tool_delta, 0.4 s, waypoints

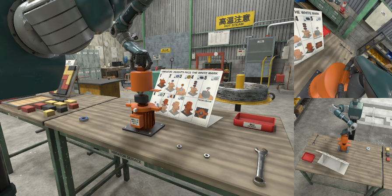R -30 55 771, 0 100 1, 84 1 -54, 22, tips 17 21 107, 17 71 108, 6 45 63, -10 41 57, -22 41 52. Base. Camera 1190, -1 23 97, 100 4 0

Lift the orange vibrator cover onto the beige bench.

R501500496500500500485t501518494i503483492m500500499r499501499l500501499 B500500500
